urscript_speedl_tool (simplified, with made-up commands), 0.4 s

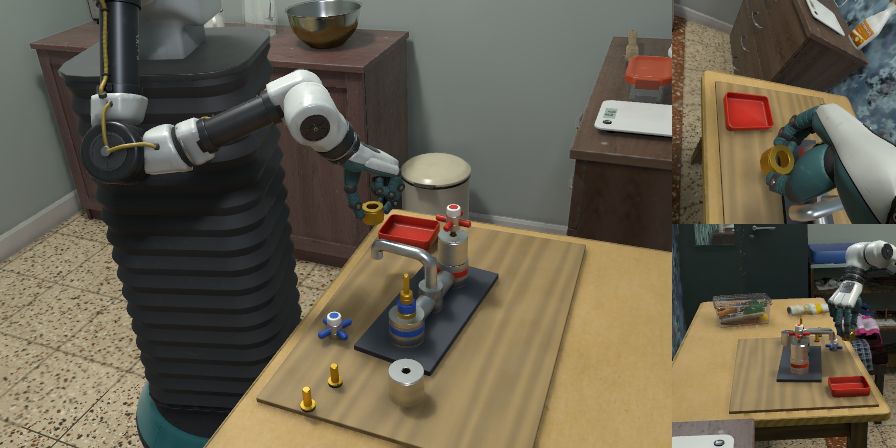R 25 547 997, 0 100 0, 88 0 48, 30, tips 15 24 124, 24 69 126, 6 68 126, -10 43 56, -22 41 51. Base. Camera 682, -3 50 87, 100 7 0

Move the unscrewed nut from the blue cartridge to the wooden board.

speedl(in_tool([0.014, 0.003, 0.175, -0.01, 0.02, 0.48]), a=5)
rq_move(214)
set_thumb([0.000, 0.000, 0.000])
set_index([0.000, 0.000, 0.000])
set_middle([0.000, 0.000, 0.000])
set_ring([0.000, 0.000, 0.000])
set_little([0.000, 0.000, 0.000])
set_base([0.000, 0.000, 0.000])
